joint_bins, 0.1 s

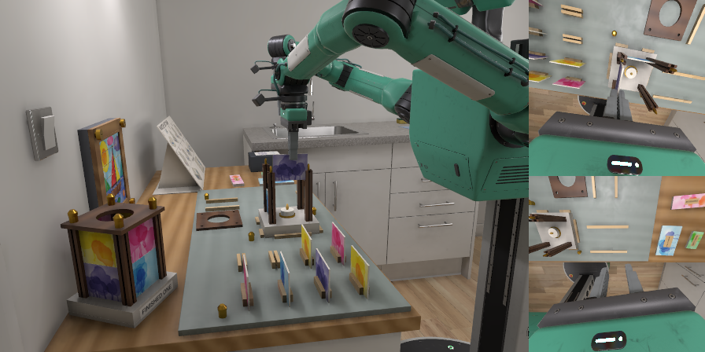R joints 130 72 -107 112 -70 104 -149, 468 -402 1111, 0 1 -100, 18 -98 -1, 31. L joints 119 6 -107 95 117 -75 82, 500 -86 1028, 2 0 -100, 0 -100 0, 2. Torso joints 575. Base. Camera 688 881 1225, -11 -96 -25, -99 12 -3

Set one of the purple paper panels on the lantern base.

128 128 128 128 128 128 128 73 124 127 122 128 126 135 128 8 129 128 128 128
